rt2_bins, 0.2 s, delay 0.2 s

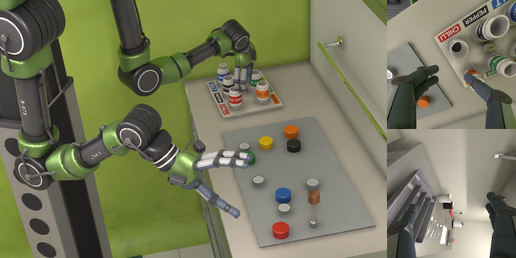R 531 -258 405, 98 -6 -20, 20 -2 98, 126, tips 0 -75 146, 12 74 147, -12 74 147. L 318 591 119, 0 1 -100, 9 100 1, 47, tips 0 32 145, 12 -32 146, -12 -32 146. Base. Camera 836 -1210 1246, -31 76 -57, 95 31 -10

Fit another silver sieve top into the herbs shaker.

0 128 128 128 128 128 128 0 128 128 128 128 128 128 128 128 128 135 93 123 128 128 108 160 128 128 128 128 128 128 128 128 128 128 128 128
